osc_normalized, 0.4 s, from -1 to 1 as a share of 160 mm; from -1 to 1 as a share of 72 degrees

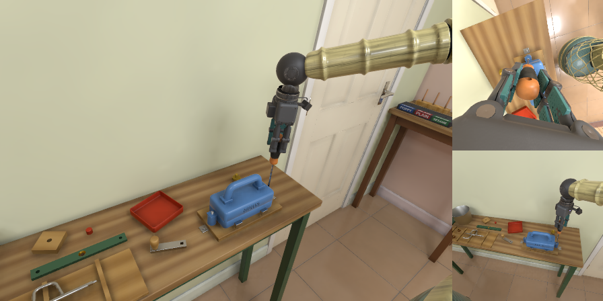R 647 -384 1100, 1 0 -100, -81 59 -1, 32. Base. Camera 191 196 1514, 65 -54 -53, -60 -80 7

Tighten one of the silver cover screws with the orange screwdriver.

[0.005, -0.001, 0.037, 0.002, -0.001, -0.002, 0.59, 0.000, 0.000, 0.000]
